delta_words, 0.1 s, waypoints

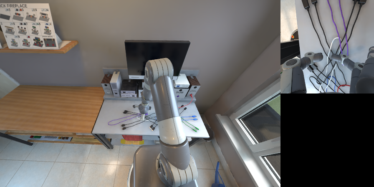R 15 852 466, -13 98 -16, 4 16 99, 23, tips 0 -24 157, 30 125 157, 0 22 160, -30 121 160. Base. Camera 921, 0 74 68, 100 0 0

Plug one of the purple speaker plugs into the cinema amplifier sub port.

R left 15 down 5 near 50 tipnear 6 tipleft 8 close 2t500501501i500500500m500499500r500504496 B500500501
